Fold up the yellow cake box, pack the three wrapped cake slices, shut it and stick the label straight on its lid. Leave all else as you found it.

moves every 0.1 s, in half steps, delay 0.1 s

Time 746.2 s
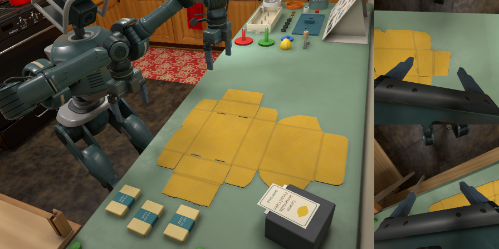C537 R434642460500600500561500579110e369600423 L509632508500600500561499580110e485589578

hold
R500494500 L500494500
R500482500e500482500 L500482500e500482500
R500466500e500464500 L500466500e500464500
R500454500e500456500 L500452500e500456500
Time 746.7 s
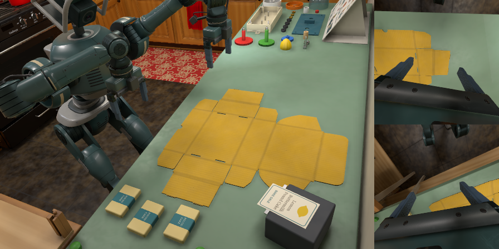C537 R434640460500600500561500579110e369598423 L509630508500600500561499580110e485587578

R500448500e500456502 L500448500e498456498
R500456500e500458502 L500456500e498458498
R500462500e500462500 L500462500e500462500
R500462500e500462500 L500462500e502462500
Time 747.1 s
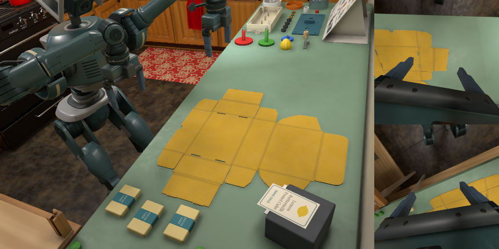C537 R434629460500600500561500579110e369588423 L509619508500600500561499580110e484578577

R500470500e500464498 L500470500e502464502
R500486500e500476498 L500486500e502474504
R500498500
hold
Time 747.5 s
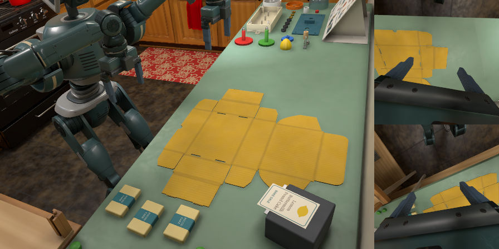C537 R434624460500600500561500579110e369581423 L509613508500600500561499580110e485570578

hold
hold
hold
B504497503
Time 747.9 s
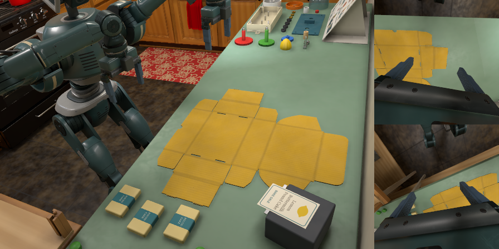C537 R434624460500600500561500579110e369581423 L509614508500600500561499580110e485570578

B513491511
B524483520
B534476526
B541472531
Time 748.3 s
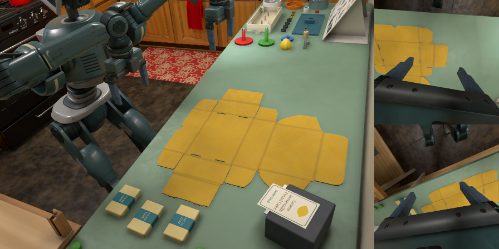C537 R438624456500600500558500581110e375581417 L512613506500600500558500581110e486570575

B544470534
B544470535
B541473533
B535477528
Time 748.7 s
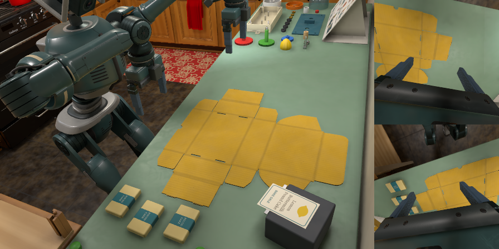C537 R455624441500600500550500587110e395581396 L523614498500600500550499587110e490570565

B526482521
B516488513
B506496505
hold
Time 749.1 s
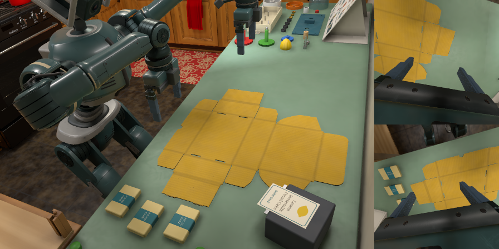C537 R467624433500600500544500590110e411581384 L531614494500600501543499590110e493570558

hold
hold
hold
hold
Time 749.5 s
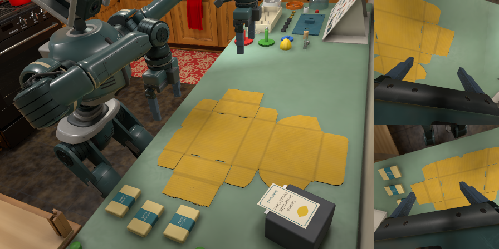C537 R467624433500600500544500590110e411581384 L531613495500600501543499590110e493570559

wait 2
L504504498498502498500
L509508493498504496500
L515512488495506494500
L520518484493510491500
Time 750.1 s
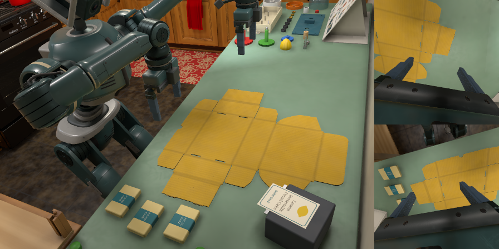C537 R467624433500600500544500590110e411581384 L531614494501600499544500590110e493571559

L526522479491514487500
L532524475490516483500
L537526470488520481500
L541530466488524479500
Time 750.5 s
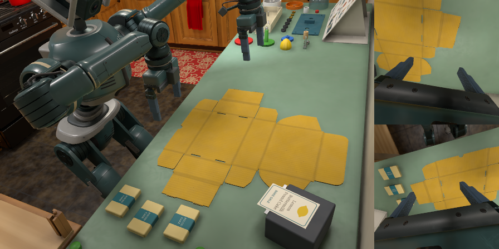C537 R467624433500600500544500590110e411581384 L537619490511599493553501585110e495573559

L542530463485526475500
L544528457485530471500
L545526453485534467500
L543524447482536464500
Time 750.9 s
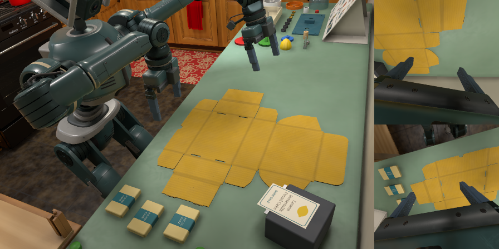C537 R467624433500600500544500590110e411581384 L547625481526594479570497572110e497579559

L540520443482540460500e513540511
L534514442483544457500e513542511
L528510439483546454500e513546511
L517502436481548450500
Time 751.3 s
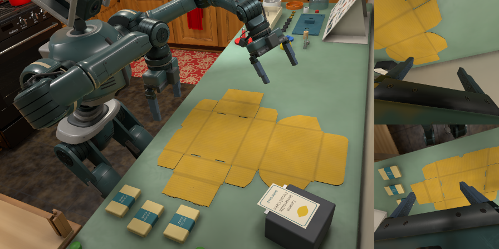C537 R467624433500600500544500590110e411581384 L555630469541580457586482549110e500587560

L507498437480550446500
L496492444482552440500
L493488471487552429500e504552534
L499482506495550416500e497554553
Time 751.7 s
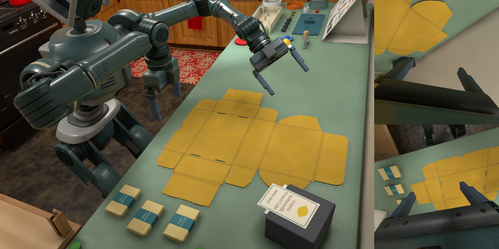C537 R467624433500600500544500590110e411581384 L557630455547554430585450519110e502596563

L500466518502546405500
L493436495507546393500
L481416468510546384500
L465416455513546378500
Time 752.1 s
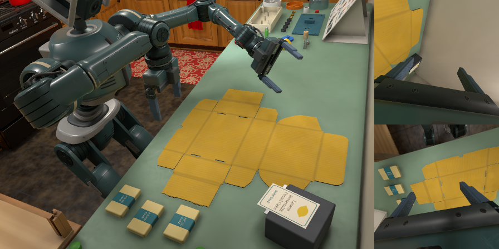C537 R467624434500600500544500590110e411581384 L556621456544521413533406494110e501603572

L451432459515544376500
L438454464515546378500
L431478471518546380500
L429500477518546382500
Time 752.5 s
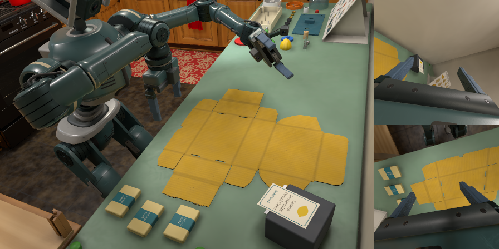C537 R467624433500600500544500590110e411581384 L545607447518500402441420489110e502602568

L432520487520548385500
L439540498523550391500
L451556509523552395500
L464568520524552401500e502496482
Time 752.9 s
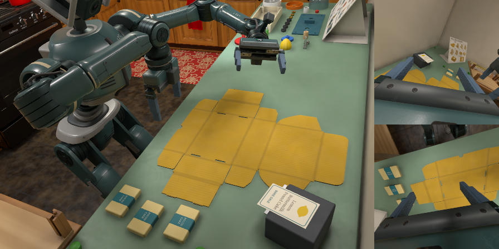C537 R467624433500600500544500590110e411581384 L531611444486515402401495514110e503600564

L477572531527552409500e502496482
L490576539529552416500e502496482
L505574546532552422500e500492482
L516570555533550430500e500490484
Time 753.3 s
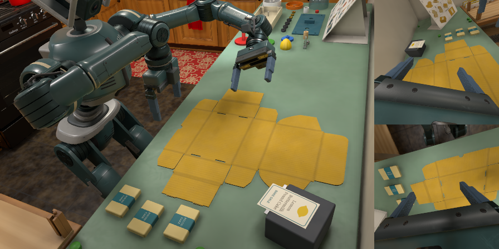C537 R467624433500600500544500590110e411581384 L525626450471550418433551555110e503599560

L524560560534548440500e500492484
L531552563535546446500e500492484
L535542563535542454500e500494484
L537534565536538460500e500494484
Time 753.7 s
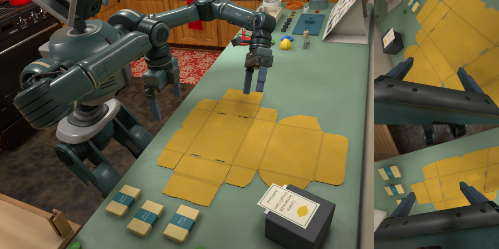C537 R467624433500600500544500590110e411581384 L530640463476580446486553584110e503598556

L537526561535534466500e499496488
L536518559531530473500e499494490
L534510555530528479500e499494488
L529504549528524481500e501498488
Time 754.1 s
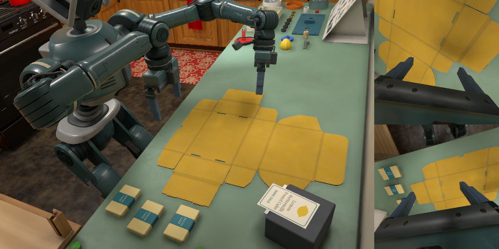C537 R467624433500600500544500590110e411581384 L539646477488596474522528593110e503597554

L524500540525518485500
L520500534521514488500
L515498529515512490500
L510498521512508495500e500502498
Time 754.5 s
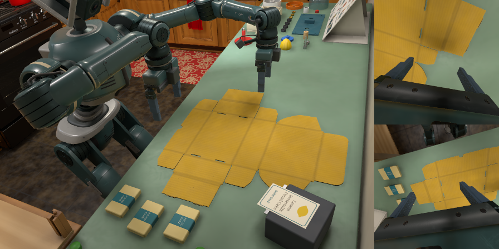C537 R467624433500600500544500590110e411581384 L544646486496600492537509592110e503595552

L507500513508504497500
L505500506
hold
hold
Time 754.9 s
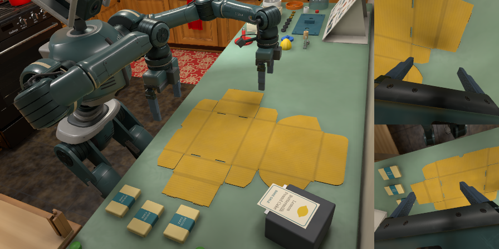C537 R467624433500600500544500590110e411581384 L546646490500600500542500591110e503595551

hold
R525508473500500500460 L502508498500500500460
R550516444500500500460 L504516496500500500460
R559524433500500500460 L505520493502500500460
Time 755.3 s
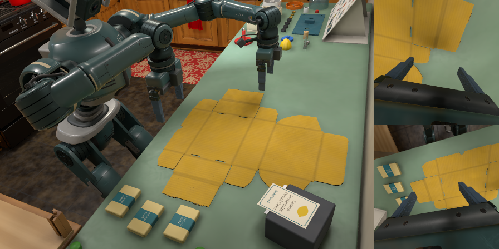C537 R471625430500600500544500590100e411582384 L546647490500600500542500591105e503596551

R560526435500498500460 L506518495500500500460
R558530438500498500460e519516504 L504518498500500500460
R558536440498500498460 L506518497500500500460
R556540442498500498460 L506518495500500500460
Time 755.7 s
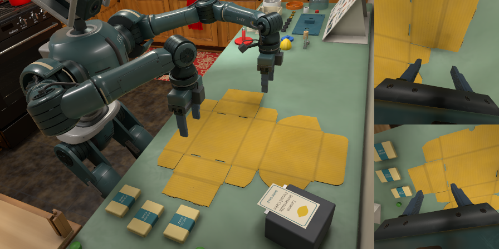C537 R484631415500600500543500590064e415587384 L547651489500600500542500591069e504598550

R554544440500500500460 L506518495500500500460
R552546442500498498460 L504518496500500500460
R549552447498498498460 L504518496500500500460
R545556451498500500467 L506518497500500500463
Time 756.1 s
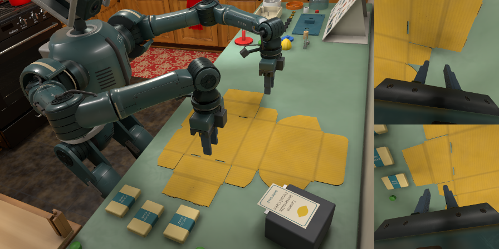C537 R494640404500600501543500590033e421592386 L548654488500600500542500591037e504600548

R545560453 L506518497
R540566458500500498500 L506518495
R534570464 L504522498
R520568476 L504538502
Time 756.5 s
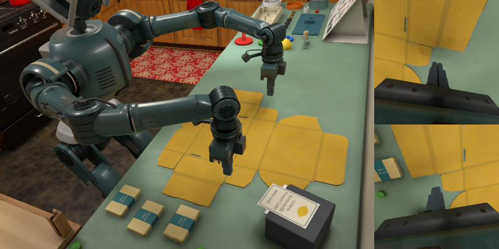C537 R504655393500600500543500590000e428600390 L550659487500600500542500591000e504602547

R505564489 L504554504
R498550496 L502548502
R498534500 L500534502
R500522502 L498524500
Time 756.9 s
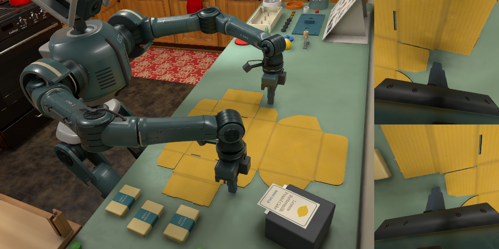C537 R506668391500600500543500590000e430607391 L550669488500600500542500591000e504606546

R500516500 L500518500
R500512500 L500514500
R500514500 L500516500
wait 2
R503510512 L493510491
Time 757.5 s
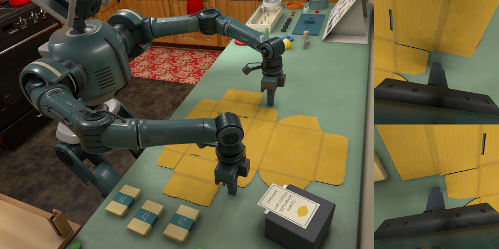C537 R506669391501600500543500590000e430608391 L550670488500600500542500591000e504608546

R504506524 L486506481
R507504531 L481506476
R507504525 L486506477
R506504515
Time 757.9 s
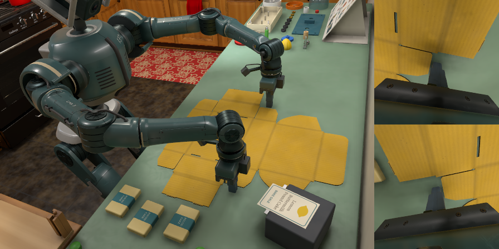C537 R506669394500600500543500590000e431608391 L549670486500600501542499591000e504607545

L495504488
R503494506 L495496490
R503482508 L493484491
R505466512e500476504 L493466487
